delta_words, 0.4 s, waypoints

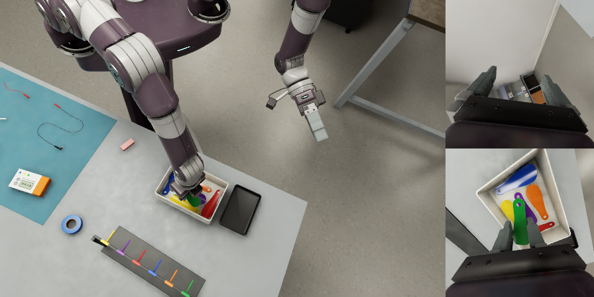R -7 908 261, 0 100 0, 70 -1 71, 32. L 338 677 355, 39 26 -89, 37 84 41, 94. Camera 999, 10 91 41, 99 -11 0

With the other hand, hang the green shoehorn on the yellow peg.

R left 6 up 28 away 13 tipaway 10 cw 21 tipright 2 close 2 L left 47 down 16 near 37 cw 19 tipright 14
